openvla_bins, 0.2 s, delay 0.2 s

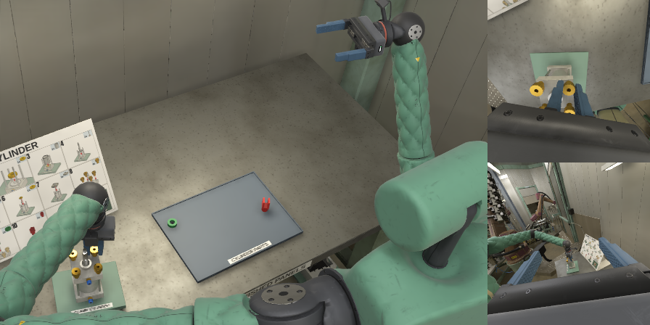R 211 -292 1645, -95 20 -24, -31 -68 66, 110. L -395 231 1786, -11 68 73, 99 3 13, 21. Base. Camera 1656, 12 -68 -73

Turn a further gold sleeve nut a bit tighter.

128 128 128 128 128 128 255 128 128 128 128 128 128 84 128 128 128
